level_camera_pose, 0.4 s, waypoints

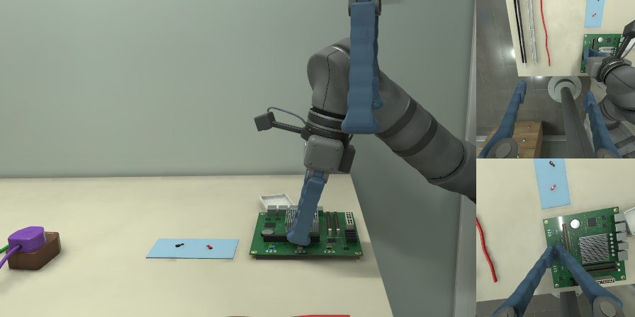R 77 308 677, -26 97 3, 13 1 99, 0. L 135 94 527, 0 100 0, 30 0 95, 124. Camera 342, -1 26 97, 100 6 0
R519577419474597503513501599000 L534524382500600500530500595124

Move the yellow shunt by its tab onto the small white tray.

R519571419464593505513500599000
